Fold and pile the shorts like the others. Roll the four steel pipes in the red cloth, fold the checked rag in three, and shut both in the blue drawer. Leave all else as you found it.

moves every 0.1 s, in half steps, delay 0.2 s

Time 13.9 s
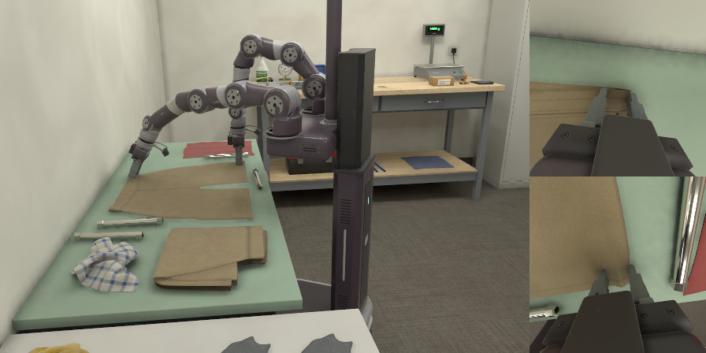C518 R470648742500600500491500600037e489523739 L362644705456590500499500600038e444566676

R504504491 L503506489
R504504491500500500493 L503506489500500500494
R504504491 L502506487
R503504492500500500494 L503506489500500500494
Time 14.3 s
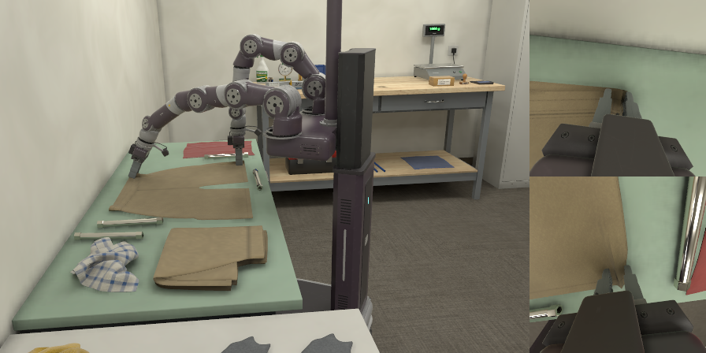C518 R471648741500600500491500600025e489523737 L362645704456590499499500600024e444565675

R503504492 L503506489
R503504492500500500495 L502506490500500500495
R504504491 L502506487
R504504491 L502506487
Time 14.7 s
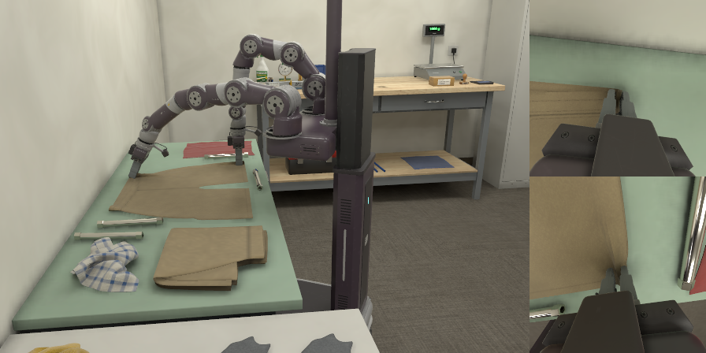C518 R471648739500600500491500600013e489523736 L363644702455590500499500600012e444563675

hold
R504504495
L503506496499500498500
hold
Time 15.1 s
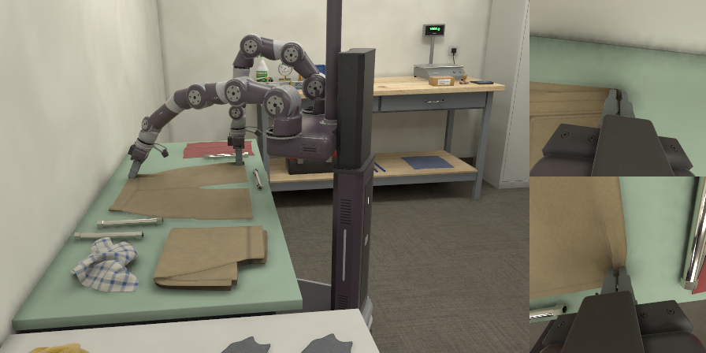C518 R471648738500600500491500600008e488523735 L363644701455590500499500600008e444562674

L502506495
hold
hold
hold
hold
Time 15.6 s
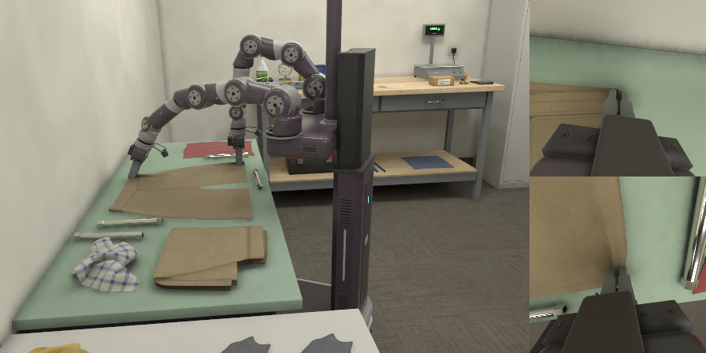C518 R471648738500600500491500600008e488523735 L363644700456590500499500600008e443562674

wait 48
R504498495502498499500 L503502496
R503488494 L503496494502498499500
R503474492500498500500 L504486491503496501500
R503462489500496500500 L503476489504496500500
R505454488500494500500 L503466489505496502500
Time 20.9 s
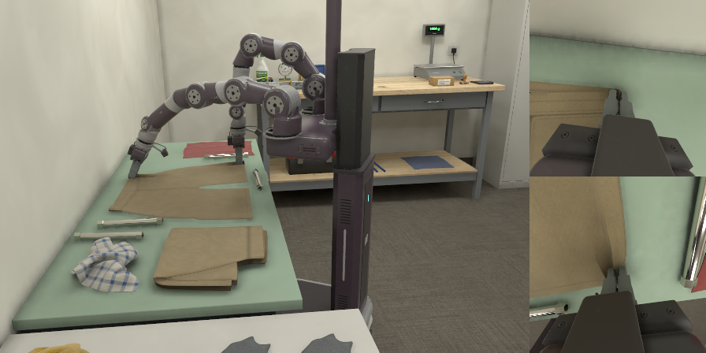C518 R471646737500600501490499599008e489522734 L363644700456590500498499600007e443561673

R504450487 L505464488505496502500
R504450487500496500500 L505466488504496500500
R504454487500496500500 L503470489503496501500
R503458485499496498500 L503474489503496501500
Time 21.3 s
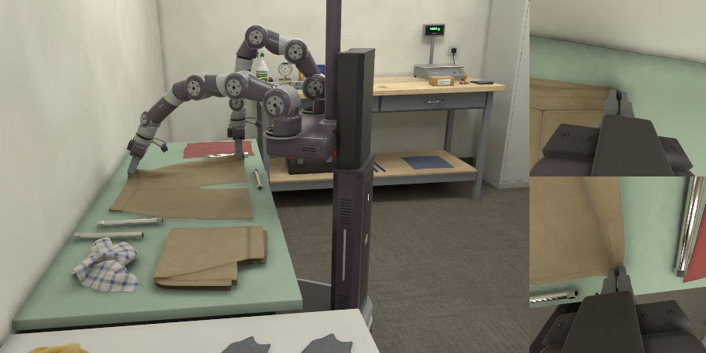C518 R471636735500600501487499599007e494514732 L363638698456590502495495600007e444553672

R502460483499496498500 L503474489504496500500
R504460482500496500500 L502476487504496500500
R503460480500496500500 L502476486
R504460478 L503476485503498501500
